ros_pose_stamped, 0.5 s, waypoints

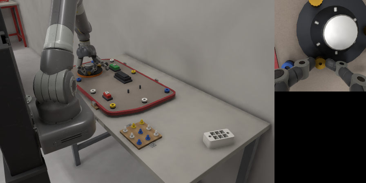R 353 553 926, 3 8 -100, 100 -1 3, 17, tips 0 -21 175, 30 110 168, 0 19 177, -30 110 168. Base. Camera -52 -757 1516, 43 76 -48, 86 -50 -2
pose: {position: {x: 0.3525, y: 0.5526, z: 0.9259}, orientation: {x: -0.709, y: -0.704, z: -0.039, w: 0.016}}
gripper: {position: 0.0174}
thumb: {thumb_x: 0.0000, thumb_y: -0.0212, thumb_z: 0.1751}
index: {index_x: 0.0303, index_y: 0.1102, index_z: 0.1684}
middle: {middle_x: 0.0000, middle_y: 0.0194, middle_z: 0.1774}
ring: {ring_x: -0.0303, ring_y: 0.1103, ring_z: 0.1682}
base: {forward: 0.0000, left: 0.0000, turn_left: 0.000}

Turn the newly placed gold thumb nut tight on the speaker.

pose: {position: {x: 0.3527, y: 0.5529, z: 0.9265}, orientation: {x: -0.944, y: -0.326, z: -0.030, w: 0.031}}
gripper: {position: 0.0017}
thumb: {thumb_x: 0.0000, thumb_y: 0.0023, thumb_z: 0.1650}
index: {index_x: 0.0303, index_y: 0.0994, index_z: 0.1749}
middle: {middle_x: 0.0000, middle_y: -0.0176, middle_z: 0.1584}
ring: {ring_x: -0.0303, ring_y: 0.0976, ring_z: 0.1750}
